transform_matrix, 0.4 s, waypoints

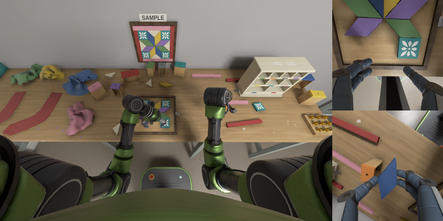R 461 -281 144, 13 -15 -98, -58 79 -20, 37, tips 0 -28 145, 12 26 146, -12 27 146. L 393 67 72, 1 -2 -100, -7 -100 2, 68, tips 0 43 145, 12 -42 147, -12 -41 146. Base. Head 0 60. Camera 99 0 747, 50 0 -87, 0 -100 0
right matrix: -0.805 -0.578 0.133 0.461 -0.593 0.792 -0.148 -0.281 -0.020 -0.198 -0.980 0.144; gripper: 0.037; thumb: 0.000 -0.028 0.145; index: 0.012 0.026 0.146; middle: -0.012 0.027 0.146
left matrix: 0.998 -0.067 0.013 0.393 -0.067 -0.998 -0.017 0.067 0.014 0.016 -1.000 0.072; gripper: 0.068; thumb: 0.000 0.043 0.145; index: 0.012 -0.042 0.147; middle: -0.012 -0.041 0.146
base: 0.000 0.000 0.000
head: 0.000 1.046

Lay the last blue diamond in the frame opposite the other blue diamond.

right matrix: -0.716 -0.679 0.160 0.441 -0.698 0.696 -0.170 -0.189 0.004 -0.233 -0.972 0.105; gripper: 0.022; thumb: 0.000 -0.017 0.143; index: 0.012 0.017 0.144; middle: -0.012 0.019 0.144
left matrix: 0.998 -0.067 0.013 0.393 -0.067 -0.998 -0.017 0.066 0.015 0.016 -1.000 0.072; index: 0.012 -0.043 0.147
head: 0.003 1.046
